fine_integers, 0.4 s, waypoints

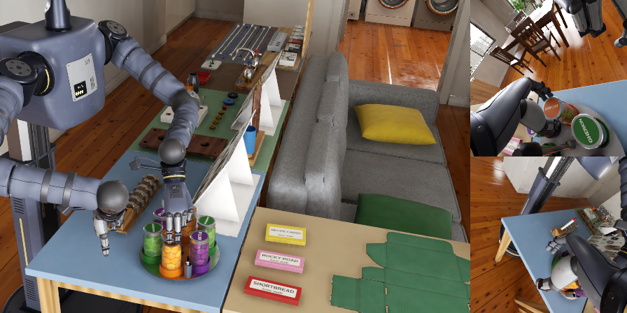R 399 -341 172, 0 0 -100, -64 77 0, 66, tips 15 6 124, 24 87 126, 7 87 125, -10 41 66, -21 39 60. L 514 -192 137, 2 -2 -100, -58 82 -3, 46, tips 14 -13 124, 24 -75 126, 6 -74 126, -10 -42 56, -22 -42 51. Base. Camera 1057 -1274 1034, -29 83 -48, 93 36 7
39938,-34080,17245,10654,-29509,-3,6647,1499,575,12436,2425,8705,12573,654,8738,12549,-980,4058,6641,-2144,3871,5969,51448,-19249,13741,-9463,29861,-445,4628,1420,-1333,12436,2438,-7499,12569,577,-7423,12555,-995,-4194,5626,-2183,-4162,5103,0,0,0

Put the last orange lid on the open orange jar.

39916,-34061,17275,10655,-29509,0,6678,1518,568,12435,2423,8724,12573,651,8757,12551,-982,4064,6648,-2123,3866,5972,51766,-19243,12187,-9547,30099,-324,3148,1566,-3040,12133,2312,-6646,12450,677,-6523,12355,-995,-4294,5526,-2130,-4121,5125,1,3,-1
